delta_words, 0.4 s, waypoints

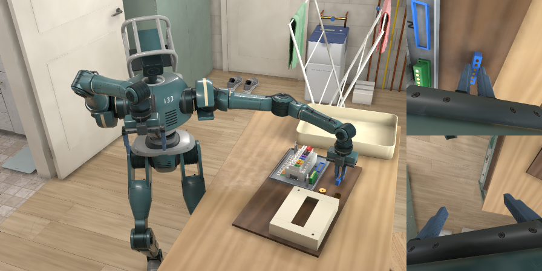R -238 826 1249, 0 100 0, 100 0 6, 110. L 492 1133 1438, 0 100 -1, 85 0 -52, 13. Base. Camera 1173, -3 53 85, 100 5 0

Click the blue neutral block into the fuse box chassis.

R right 0 L left 4 up 19 away 6 close 13 B500500500
